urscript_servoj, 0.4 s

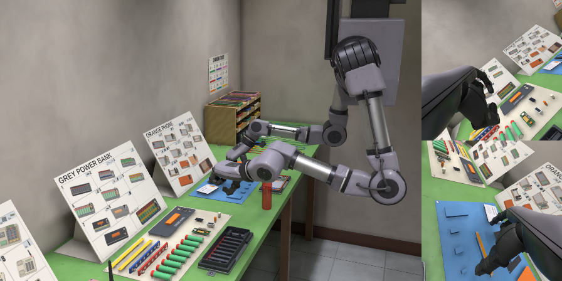R joints -1 7 98 26 -65 -32, 463 -256 54, 0 0 -100, 87 50 0, 62, tips 15 -6 125, 25 98 126, 5 44 74, -11 40 66, -27 38 59. L joints -21 15 129 35 -42 -22, 428 230 203, 45 -21 -87, -79 36 -50, 10, tips 16 -29 108, 22 -64 110, 5 -43 74, -11 -40 66, -27 -37 59. Torso joints 682. Base. Camera 144 1484 758, 23 -93 -30, -97 -23 -2
servoj([-0.0134, 0.1187, 1.7107, 0.4482, -1.1323, -0.5633]) # right
rq_move(91) # right
set_thumb([0.015, -0.006, 0.125]) # right
set_index([0.025, 0.098, 0.126]) # right
set_middle([0.005, 0.044, 0.074]) # right
set_ring([-0.011, 0.040, 0.066]) # right
set_little([-0.027, 0.038, 0.059]) # right
servoj([-0.3744, 0.2577, 2.2555, 0.6193, -0.7372, -0.3824]) # left
rq_move(228) # left
set_thumb([0.016, -0.029, 0.108]) # left
set_index([0.022, -0.064, 0.110]) # left
set_middle([0.005, -0.043, 0.074]) # left
set_ring([-0.011, -0.040, 0.066]) # left
set_little([-0.027, -0.037, 0.059]) # left
set_torso([0.682])
set_base([0.000, 0.000, 0.0000])

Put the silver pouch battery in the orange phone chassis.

servoj([0.1968, 0.0857, 1.5058, 0.5624, -1.2604, -0.8644]) # right
set_thumb([0.015, -0.005, 0.125]) # right
servoj([-0.3742, 0.2596, 2.2550, 0.6216, -0.7371, -0.3819]) # left
rq_move(227) # left
set_thumb([0.015, -0.028, 0.108]) # left
set_index([0.023, -0.064, 0.110]) # left
set_ring([-0.012, -0.040, 0.065]) # left
set_little([-0.027, -0.038, 0.059]) # left
set_base([0.000, 0.000, 0.0002])
